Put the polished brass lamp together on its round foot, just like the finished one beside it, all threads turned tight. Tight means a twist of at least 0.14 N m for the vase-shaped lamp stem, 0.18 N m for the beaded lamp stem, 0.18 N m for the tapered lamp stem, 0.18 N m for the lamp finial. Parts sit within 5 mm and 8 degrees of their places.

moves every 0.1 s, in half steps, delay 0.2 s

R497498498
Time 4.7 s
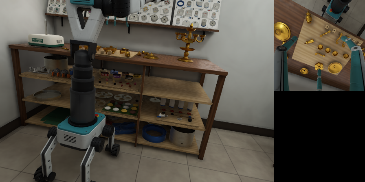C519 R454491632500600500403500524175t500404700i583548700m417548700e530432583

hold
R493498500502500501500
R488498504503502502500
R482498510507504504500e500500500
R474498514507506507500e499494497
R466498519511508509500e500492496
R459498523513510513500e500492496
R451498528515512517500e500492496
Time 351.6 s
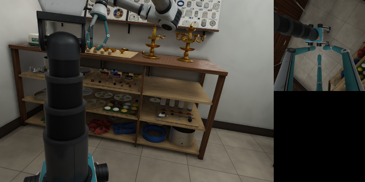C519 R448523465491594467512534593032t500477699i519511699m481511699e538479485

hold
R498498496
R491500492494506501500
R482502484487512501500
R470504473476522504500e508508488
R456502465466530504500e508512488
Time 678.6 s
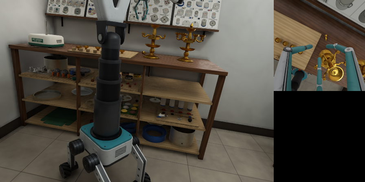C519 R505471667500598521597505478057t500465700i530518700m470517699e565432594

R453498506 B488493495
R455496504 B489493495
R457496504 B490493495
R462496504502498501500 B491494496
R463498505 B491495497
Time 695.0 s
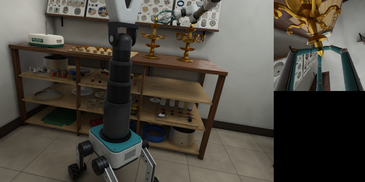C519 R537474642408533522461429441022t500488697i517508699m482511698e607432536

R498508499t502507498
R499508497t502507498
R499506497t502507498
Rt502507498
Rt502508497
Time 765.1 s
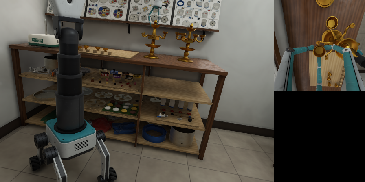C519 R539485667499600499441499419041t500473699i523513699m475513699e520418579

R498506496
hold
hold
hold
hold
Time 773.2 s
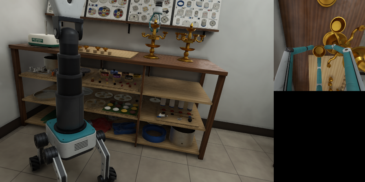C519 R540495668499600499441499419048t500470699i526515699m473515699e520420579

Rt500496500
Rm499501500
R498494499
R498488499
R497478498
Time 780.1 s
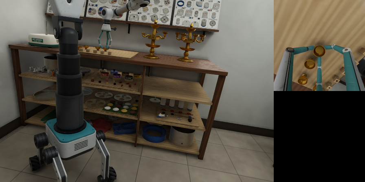C519 R431542648500600500490500401042t500473699i524513699m476514699e502440603

R499458497
R499454497
R498454496
R498464496
R499476497
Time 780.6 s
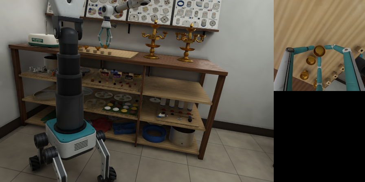C519 R431533648500600500490500401042t500473699i524513699m476514699e504437602

hold
hold
hold
B499500499
B494494489
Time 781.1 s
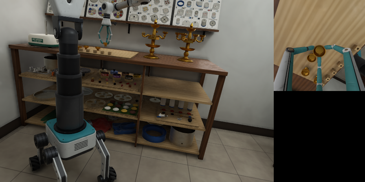C519 R431531648500600500490500401042t500473699i524513699m476514699e504436602

B484486472
B474477455
R513500499 B469473447
B470473449
B478481462
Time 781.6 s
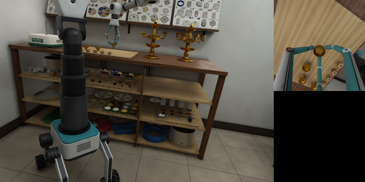C519 R466531642500600500477500403042t500473699i524513699m476514699e528436588

B489491481
hold
hold
hold
hold
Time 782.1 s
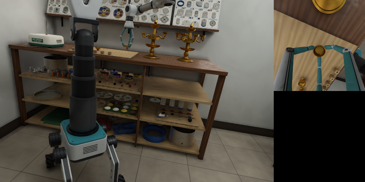C519 R478531638499600500472500404042t500473699i524513699m476514699e542437579

hold
hold
hold
Ri485493496m514493496
hold
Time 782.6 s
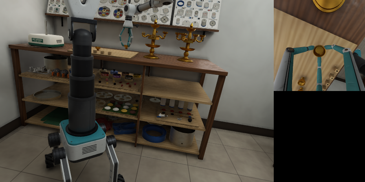C519 R478531638500600500472500404042t500473699i524513699m476514699e542436579

hold
R502466494
R507434485
R524406463
R543400433
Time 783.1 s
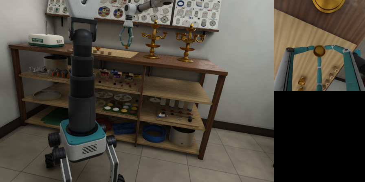C519 R479525637500600500472500404042t500473699i523514699m476514699e543434578

R565410406
R578428386e539366376
R588442378e531374359
R593446381e525394347
R604442398e515414343
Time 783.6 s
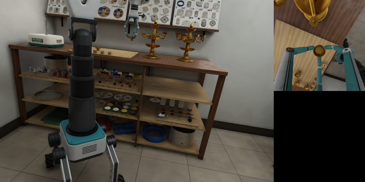C519 R494508616500600501472501404042t500473699i523514699m476514699e550408556

R614438419e509438349
R627434453e504462372
R635434489e503484410
R636438528e504502457
R631442558
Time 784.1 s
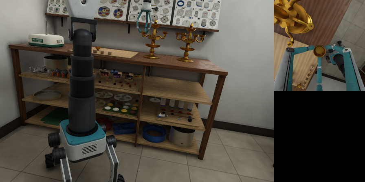C519 R521495603499600500472500404042t500473699i524514699m476514699e552394525

R624446577
R619448586
R611458583
R601472576
R568502553
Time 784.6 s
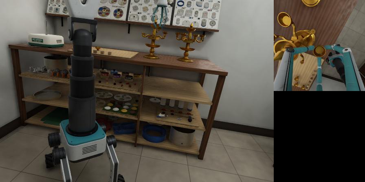C519 R549484619499600499472499404042t500473699i524514699m476514699e553396529

R537526528e506530535
R510532506
R500520500
hold
R497500498501500498500
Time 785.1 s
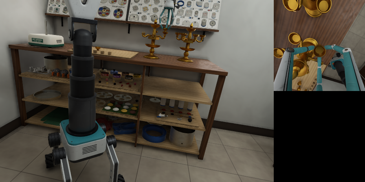C519 R556489625499600499472499404042t500473699i524514699m476514699e553401535

R497498498
hold
hold
hold
hold
R498496499
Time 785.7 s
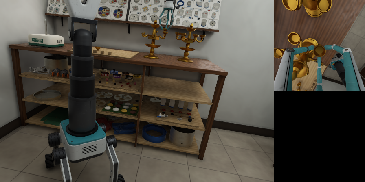C519 R556489625500600500472500404042t500473699i523514699m476514699e553400535

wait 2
R500500500499500502500
R502504501500500504500
R503508499500500507500
R503510499
R501508498
R498508499
R497508498
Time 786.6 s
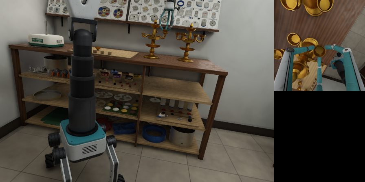C519 R556491625496600500472499404042t500473699i524514699m476514699e554402536

R497510498t500509498m515494496
R498510496
R497510498
R498508499
R498504499
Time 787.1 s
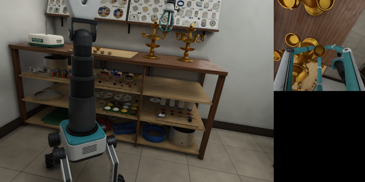C519 R556494625497600500472499404042t500474699i524514699m476514699e554403536

hold
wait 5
Rm514492495
hold
hold
hold
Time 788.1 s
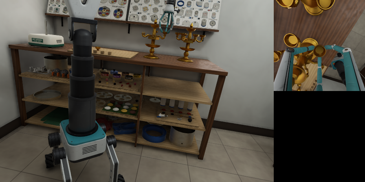C519 R556495625497600500472499404042t500473699i524514699m476514699e554403536

hold
hold
hold
hold
hold
hold
hold
hold
hold
hold
hold
hold
hold
hold
hold
hold
Ri484493495m514493496
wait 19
Rt500507498i487494496m512494497
Rt500503499i494497498m505497499
Rt500499500i501500500m499500500
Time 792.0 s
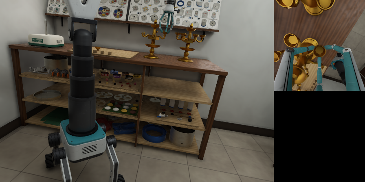C519 R556495625497600500472499404042t500473699i524514699m476514699e554403536

Rt500499500i501501500m499501500
Rt500498500i501501500m499501500
Rt500498500i501501500m498501500
Rt500495500i504502500m496502500
Rt500493500i506503500m494503500
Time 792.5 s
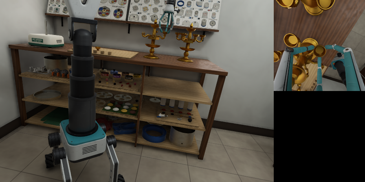C519 R556495625497600500472499404047t500471699i526515699m474516699e554403536

hold
hold
hold
R498492499t500499500
R498486499t500499500
R499474497t500499501
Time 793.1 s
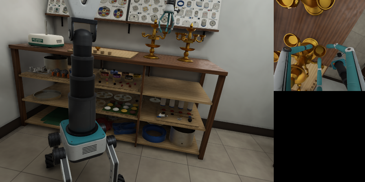C519 R556495625497600500472499404060t500464699i532518699m468518699e554403537

R498464496
R497448486
R494436472
R490444434
R484462395e501480406
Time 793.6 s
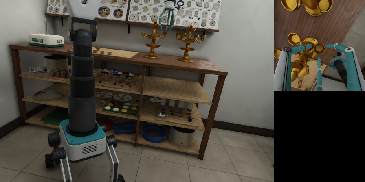C519 R556486624497600500472499404061t500463700i532518699m468518699e554400534

R479486366
R478504360
R484526392
R489546436
R495542475
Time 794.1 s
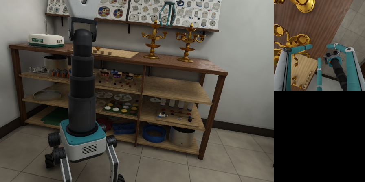C519 R552484599497600501472500404061t500463700i532518699m468518699e552395509

R496526495
hold
hold
hold
hold
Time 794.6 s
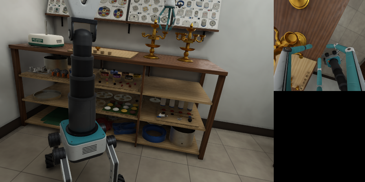C519 R552489595497600500472499404061t500463700i532518699m468518699e552397507

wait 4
B502501503
R497498501 B510508516
B520519534
B528529548
B530531551
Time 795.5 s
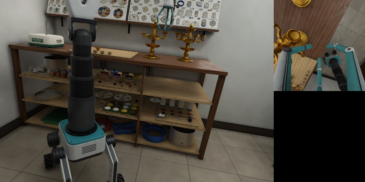C519 R543490603496600500476499403061t500463700i532518699m468518699e546397514

B526526544
B516515528
hold
hold
hold
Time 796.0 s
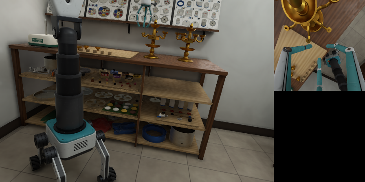C519 R509488618498600499489499401061t500463700i532518699m468518699e527397532

hold
hold
hold
hold
hold
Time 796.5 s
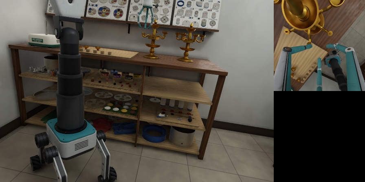C519 R512490619497600499489499401061t500463700i532518699m468518699e528397532

hold
hold
hold
R478486505
R453480510
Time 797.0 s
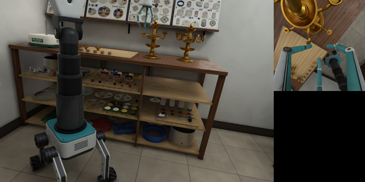C519 R512489619497600499489499401061t500463700i532518699m468518699e527397532

R417496523
R390524531
R368546539
R361554542501500498500e488520611
R358556540e484530618
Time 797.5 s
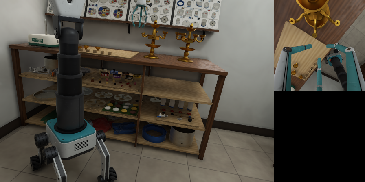C519 R495491624497600499489499401061t500463700i532518699m468518699e526395543

R359556538501500498500e478538624
R359554538e471546626
R359554538e467562629
R359554538501500498500
R361554539
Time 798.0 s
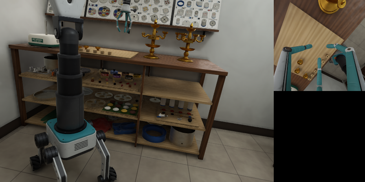C519 R465504634498600499489499401061t500463700i532518699m468518699e521403570

R359556538
R359554538
R360554536503500499500
R363554536
R371556534
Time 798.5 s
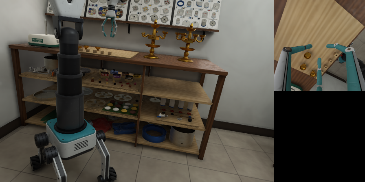C519 R434517644499600499489499401061t500463700i532518699m468518699e509429597

R385556531
R420556520
R457554508
R487536499
hold
